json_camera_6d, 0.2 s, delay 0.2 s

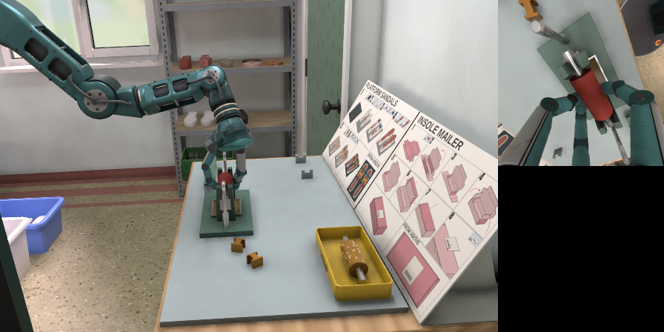R -37 41 1039, 3 94 35, -53 -28 80, 20, tips 0 -6 153, 37 22 152, -5 3 153. Base. Camera 1413, -4 -93 -37
{"arm": {"position": [-0.037, 0.041, 1.039], "rotation": [-0.847, 0.214, -0.486, -0.530, -0.281, 0.800], "gripper": 0.020, "thumb": [0.000, -0.006, 0.153], "index": [0.037, 0.022, 0.152], "middle": [-0.005, 0.003, 0.153]}, "base": [0.000, 0.000, 0.000]}

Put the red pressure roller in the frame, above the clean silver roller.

{"arm": {"position": [-0.037, 0.041, 1.039], "rotation": [-0.848, 0.214, -0.485, -0.530, -0.281, 0.800], "gripper": 0.004, "thumb": [0.000, -0.009, 0.150], "index": [0.021, 0.013, 0.148], "middle": [-0.002, 0.001, 0.146]}, "base": [0.000, 0.000, 0.000]}
